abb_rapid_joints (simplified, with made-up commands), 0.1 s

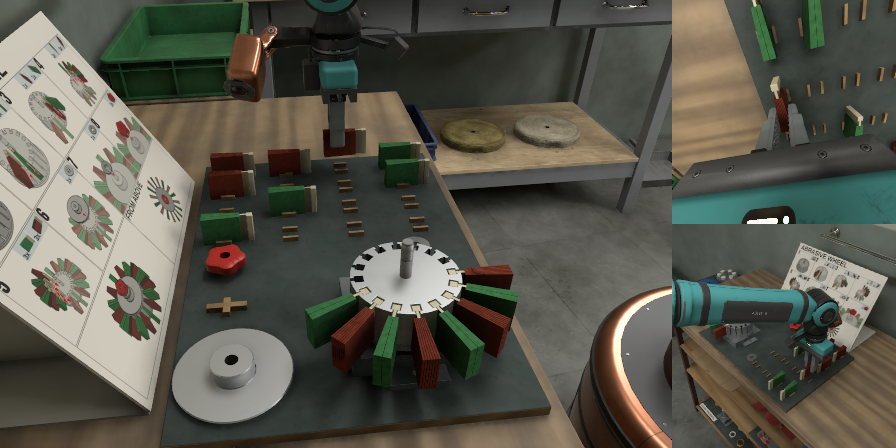R joints 9 13 94 0 73 -16, 768 -117 72, 0 0 -100, -12 99 0, 13. Camera 755 647 441, 2 -82 -57, -100 -1 -1
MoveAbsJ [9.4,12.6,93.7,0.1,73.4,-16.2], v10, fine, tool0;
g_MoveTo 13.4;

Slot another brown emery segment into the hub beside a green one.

MoveAbsJ [7.7,11.6,90.1,0.1,78.0,-14.4], v300, fine, tool0;
g_MoveTo 0.4;
